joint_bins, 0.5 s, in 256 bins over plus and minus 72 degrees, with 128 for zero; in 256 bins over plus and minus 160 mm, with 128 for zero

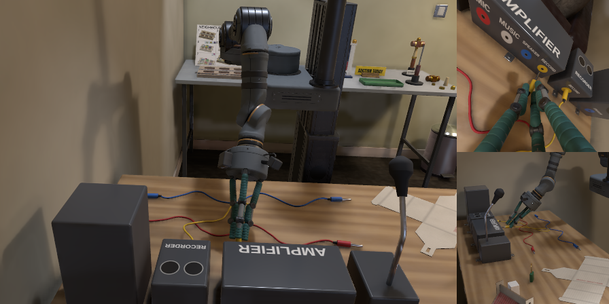R joints -8 -89 69 92 32 -30 86, 195 618 58, 10 69 -71, 10 71 70, 16. Torso joints 785. Base. Camera 234 1310 588, -1 -91 -43, -100 -1 5

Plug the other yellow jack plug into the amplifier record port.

121 137 129 122 128 135 122 0 128 128 128 128
